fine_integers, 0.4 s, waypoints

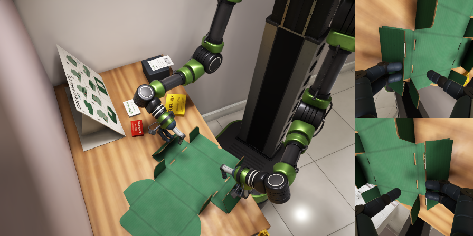R 528 -131 73, -1 42 -91, 1 -91 -42, 44, tips 0 -32 129, 12 28 131, -12 29 131. L 534 147 71, 0 -42 -91, 1 -91 42, 45, tips 0 32 129, 12 -29 131, -12 -30 132. Base. Camera 1060 364 1158, -46 -41 -79, -66 75 -1
52772,-13130,7265,-27062,-143,71,4386,0,-3240,12943,1151,2836,13094,-1152,2876,13090,53430,14700,7077,27076,142,-47,4494,0,3248,12942,1152,-2934,13135,-1151,-2977,13167,0,0,0

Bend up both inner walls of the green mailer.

52698,-19042,6681,-29470,-140,105,4864,0,-3244,12936,1152,3336,13194,-1152,3419,13118,53360,20609,6649,29436,133,-55,4748,0,3252,12935,1152,-3233,13113,-1151,-3177,13067,-5,2,1
